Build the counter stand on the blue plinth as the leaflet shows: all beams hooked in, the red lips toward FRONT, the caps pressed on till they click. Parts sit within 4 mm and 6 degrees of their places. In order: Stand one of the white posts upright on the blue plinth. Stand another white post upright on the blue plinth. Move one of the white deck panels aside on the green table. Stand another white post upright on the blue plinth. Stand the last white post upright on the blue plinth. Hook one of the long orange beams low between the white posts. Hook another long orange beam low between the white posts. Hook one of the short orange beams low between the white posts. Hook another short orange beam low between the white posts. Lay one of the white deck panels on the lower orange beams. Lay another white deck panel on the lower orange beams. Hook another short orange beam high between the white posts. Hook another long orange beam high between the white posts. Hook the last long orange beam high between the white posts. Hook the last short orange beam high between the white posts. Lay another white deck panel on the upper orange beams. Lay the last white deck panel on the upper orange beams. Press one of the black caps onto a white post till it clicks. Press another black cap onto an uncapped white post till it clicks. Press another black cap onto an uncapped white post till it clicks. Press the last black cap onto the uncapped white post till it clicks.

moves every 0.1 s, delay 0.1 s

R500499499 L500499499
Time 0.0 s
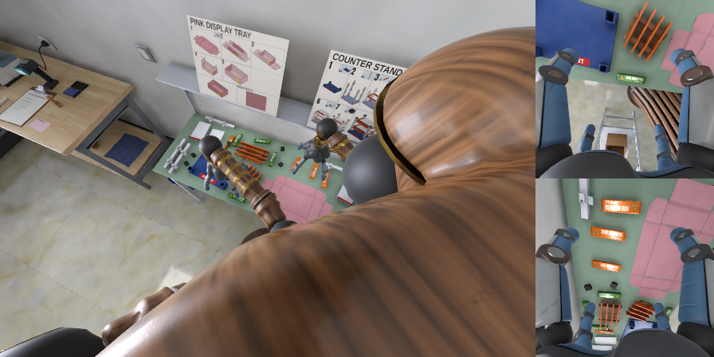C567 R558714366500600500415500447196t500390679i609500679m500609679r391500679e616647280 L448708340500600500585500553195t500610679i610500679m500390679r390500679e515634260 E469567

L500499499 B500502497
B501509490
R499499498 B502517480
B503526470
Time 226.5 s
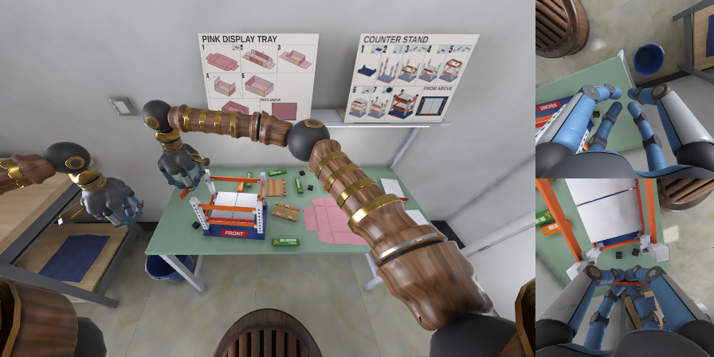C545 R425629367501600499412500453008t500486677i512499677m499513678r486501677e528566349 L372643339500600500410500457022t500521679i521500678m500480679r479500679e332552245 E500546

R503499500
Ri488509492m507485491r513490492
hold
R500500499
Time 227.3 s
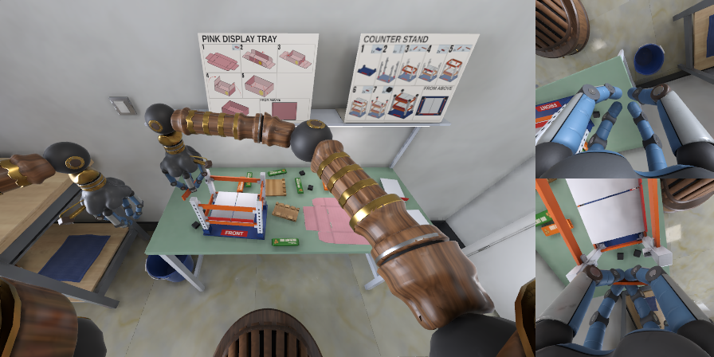C545 R428630367500600501412500453008t500486677i513499677m499513678r486501677e532566351 L372643339500600500410500457022t500521679i521500678m500480679r479500679e332552245 E500546

R510500501500497499500t499511493i487510492m508485491
R507501503500495499500
R506501502500492500500
R507500500500489500500
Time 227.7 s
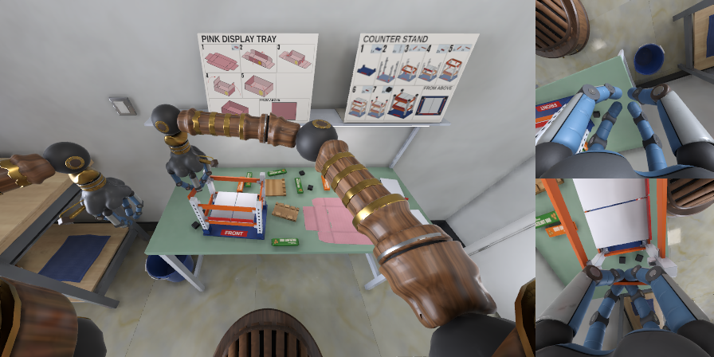C545 R432631369500600501416501446008t500486677i513499677m499513678r486501677e535567351 L372643339500600500410500457022t500521679i521500678m500480679r479500679e332552245 E500546

R508500498500488500500e504498501
R507501498500490500500
R505501498500494500500
R503502497500497500500
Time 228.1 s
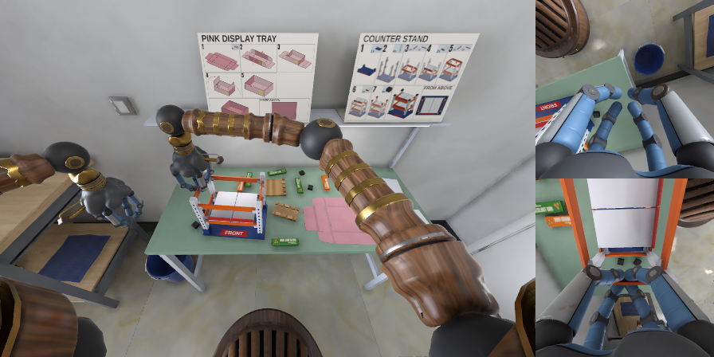C545 R434632368500600501425501434008t500487677i513499677m499513678r486501677e537566352 L372643339500600500410500457022t500521679i521500678m500480679r479500679e331552245 E500546

R502504497
R501505498
R501508499
R501512499
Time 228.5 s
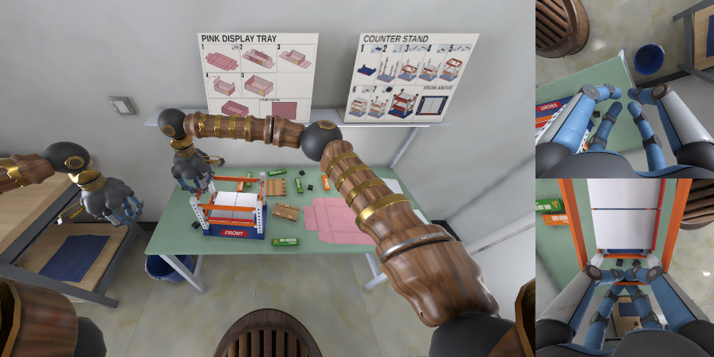C545 R434635368500600501425501433008t500486677i513499677m499513678r486501677e538568352 L372643339500600500410500457022t500521679i521500678m500480679r479500679e331552245 E500546

R501511499
hold
hold
Rt499511494m509485492r513490493
hold
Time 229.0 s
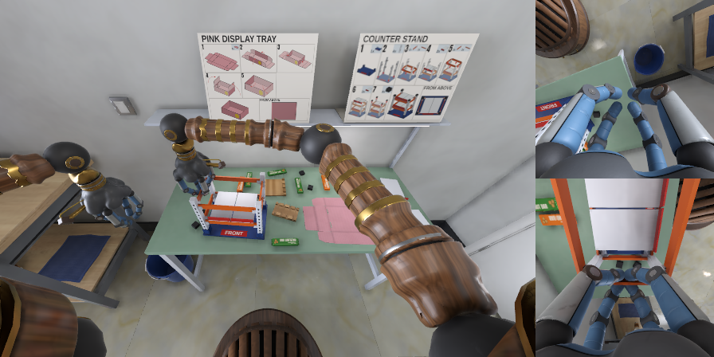C545 R434637368500600501425501434008t500487677i513499677m499513678r486501677e537570352 L372643339500600500410500457022t500521679i521500678m500480679r479500679e331552245 E500546

Rt500506497i494504497m504492496r507496497
Rt500500499i499500500m500500499r500500499
Rt500499500i501500500m500501500r499500500
Rt500499500i502501500m500502500r498499500
Rt500498500i503501500m501502500r498499500
